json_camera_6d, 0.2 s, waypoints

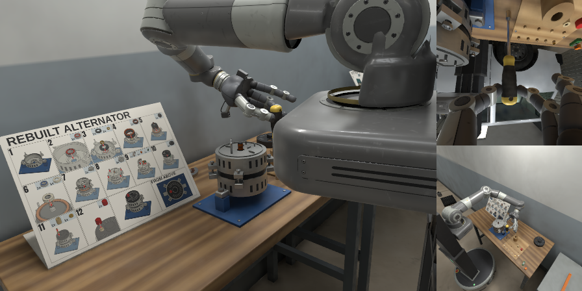R 158 -92 965, 76 56 -33, 57 -34 75, 25, tips 0 -25 175, 30 94 176, 0 24 177, -30 94 176. Base. Camera 433, -7 -95 -31
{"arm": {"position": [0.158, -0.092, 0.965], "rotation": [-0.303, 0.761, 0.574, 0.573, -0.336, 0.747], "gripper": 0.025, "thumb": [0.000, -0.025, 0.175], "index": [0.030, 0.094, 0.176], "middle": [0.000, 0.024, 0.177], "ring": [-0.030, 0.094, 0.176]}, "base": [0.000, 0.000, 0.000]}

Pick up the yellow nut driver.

{"arm": {"position": [0.158, -0.091, 0.965], "rotation": [-0.304, 0.760, 0.574, 0.574, -0.335, 0.747], "gripper": 0.010, "thumb": [0.000, 0.006, 0.160], "index": [0.030, 0.094, 0.176], "middle": [0.000, -0.022, 0.152], "ring": [-0.030, 0.093, 0.177]}, "base": [0.000, 0.000, 0.000]}
